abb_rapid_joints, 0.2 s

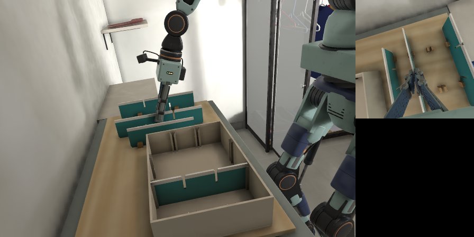R joints 13 42 0 102 5 17 -9, 606 -124 886, 32 -4 -95, -15 -99 -1, 3. Torso joints 394. Base. Camera 709 569 1213, -20 -87 -44, -95 29 -13
MoveAbsJ [13.2,41.8,0.4,102.4,4.9,17.0,-8.5], vmax, fine, tool0;
g_MoveTo 3.1;
Set_torso [394.3];
Set_base [0.0,0.0,0.0];

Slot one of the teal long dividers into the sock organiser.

g_MoveTo 0.0;
